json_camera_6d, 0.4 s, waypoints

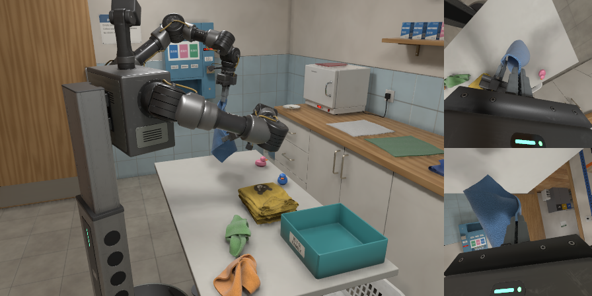R 14 -43 1652, -66 30 69, -64 28 -72, 3. L 11 -233 1660, -13 93 33, 53 -22 82, 3. Base. Camera 1533, -2 -94 -34
{"right": {"position": [0.014, -0.043, 1.652], "rotation": [0.407, 0.913, -0.011, -0.636, 0.275, -0.721], "gripper": 0.003}, "left": {"position": [0.011, -0.233, 1.660], "rotation": [-0.842, -0.279, 0.462, 0.525, -0.223, 0.821], "gripper": 0.003}, "base": [0.000, 0.000, 0.000]}

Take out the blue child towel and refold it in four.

{"right": {"position": [0.023, -0.053, 1.641], "rotation": [0.471, 0.876, -0.104, -0.655, 0.268, -0.707], "gripper": 0.000}, "left": {"position": [0.004, -0.230, 1.666], "rotation": [-0.967, -0.169, 0.190, 0.230, -0.264, 0.937], "gripper": 0.000}, "base": [0.000, 0.000, 0.000]}
